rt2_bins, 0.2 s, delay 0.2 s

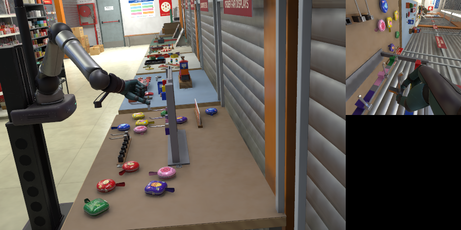R 580 -321 248, 81 1 -58, -1 100 1, 4, tips 15 32 124, 16 58 126, 7 45 63, -10 42 56, -22 41 51. Base. Camera 702 -1714 617, -1 95 -30, 100 -1 -9

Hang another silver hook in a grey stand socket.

0 145 119 147 128 131 127 255 128 128 128 128 128 128 128 128 128 128 128 128 128 128 128 128 128 128
